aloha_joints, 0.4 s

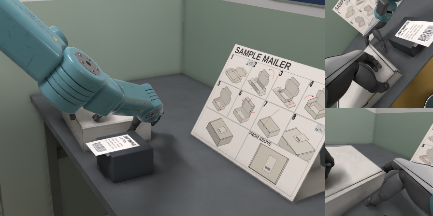R joints 38 34 -60 68 97 -22 -15, 524 -139 48, -4 55 -84, 95 28 14, 89, tips 16 -4 124, 21 101 126, 4 99 126. L joints 57 8 -90 93 26 -76 70, 390 -62 92, -14 6 -99, -93 35 15, 48, tips 15 -15 124, 21 -79 125, 4 -78 125. Torso joints 371. Base. Camera -106 -1061 533, 57 74 -36, 79 -61 0
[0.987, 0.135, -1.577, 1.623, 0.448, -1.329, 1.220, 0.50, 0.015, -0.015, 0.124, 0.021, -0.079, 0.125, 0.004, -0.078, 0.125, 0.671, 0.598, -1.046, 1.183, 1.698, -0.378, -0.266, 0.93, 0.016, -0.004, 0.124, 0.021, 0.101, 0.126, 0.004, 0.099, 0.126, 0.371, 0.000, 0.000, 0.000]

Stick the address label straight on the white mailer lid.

[1.086, 0.281, -1.537, 1.760, 0.564, -1.256, 1.025, 0.35, 0.015, -0.023, 0.124, 0.021, -0.071, 0.125, 0.004, -0.071, 0.125, 0.872, 0.773, -1.239, 1.486, 1.220, -0.458, 0.265, 0.81, 0.015, 0.003, 0.125, 0.021, 0.098, 0.126, 0.004, 0.091, 0.125, 0.371, 0.000, 0.000, 0.000]
